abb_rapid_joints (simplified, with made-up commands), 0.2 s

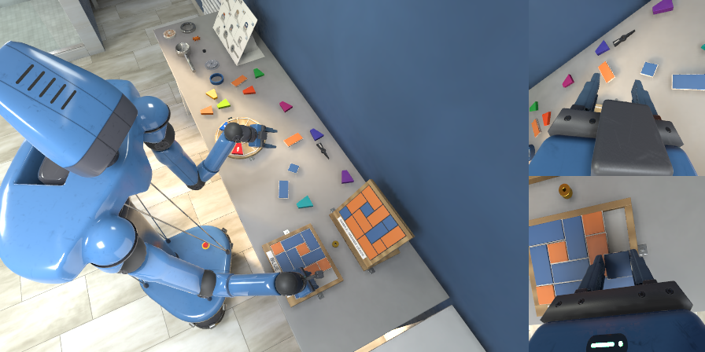R joints 3 24 97 16 -93 154, 653 -181 890, 45 25 -86, 48 -88 -1, 46. L joints 26 4 142 0 -94 -40, 482 408 1013, 71 34 -62, -3 -86 -50, 59. Torso joints 607. Base. Camera 514 -481 2178, -4 51 -86, 100 5 -2
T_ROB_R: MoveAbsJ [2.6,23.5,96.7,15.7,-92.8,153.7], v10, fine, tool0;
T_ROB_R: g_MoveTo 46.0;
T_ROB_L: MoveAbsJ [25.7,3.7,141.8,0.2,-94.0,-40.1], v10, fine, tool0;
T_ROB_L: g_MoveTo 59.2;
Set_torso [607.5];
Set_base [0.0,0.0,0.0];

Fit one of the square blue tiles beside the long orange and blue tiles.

T_ROB_R: MoveAbsJ [3.1,23.4,94.4,15.4,-90.8,152.6], v80, fine, tool0;
T_ROB_R: g_MoveTo 35.3;
T_ROB_L: MoveAbsJ [25.8,3.7,141.7,0.3,-94.0,-40.1], v10, fine, tool0;
